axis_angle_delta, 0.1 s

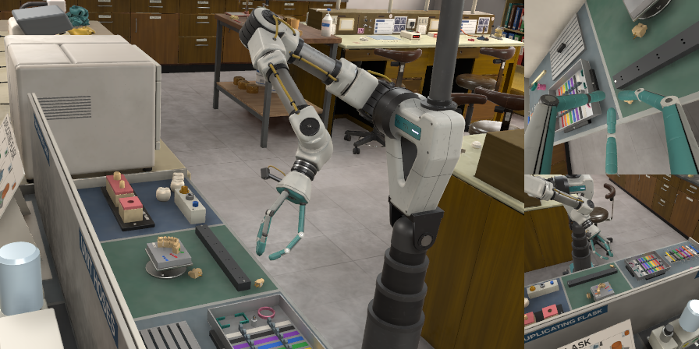R 468 96 81, 55 44 -71, -57 -42 -70, 24, tips 0 -18 199, 16 9 199, -16 9 199. Base. Camera 925 1221 784, -33 -86 -39, -94 33 8

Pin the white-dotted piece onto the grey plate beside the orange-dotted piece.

position: -0.2 0.2 -3.3; rotation: -0.36 -0.63 0.69 1.4; gripper: 2.4; thumb: 0.0 0.0 0.0; index: 0.0 0.0 0.0; middle: 0.0 0.1 0.0
base: 0.0 0.0 0.0
